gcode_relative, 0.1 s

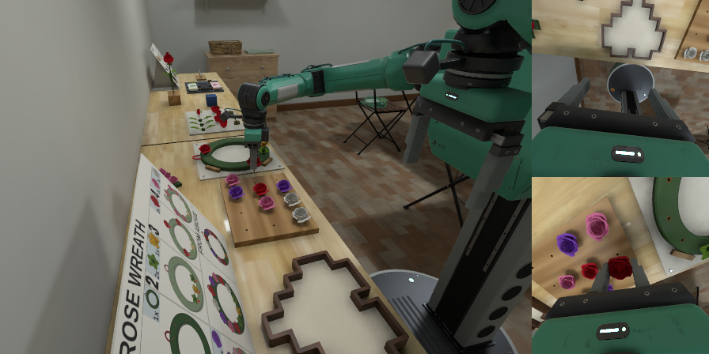R 567 -330 91, 1 0 -100, -27 -96 0, 39. L 409 199 326, 0 0 -100, 0 -100 0, 110. Camera 715 477 520, -19 -84 -51, -98 22 1

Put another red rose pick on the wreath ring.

T1 G91 G1 X2.4 Y-19.7 Z8.7 A0.0 B0.0 C0.0 S34.5
T2 G91 G1 X-0.2 Y0.3 Z0.0
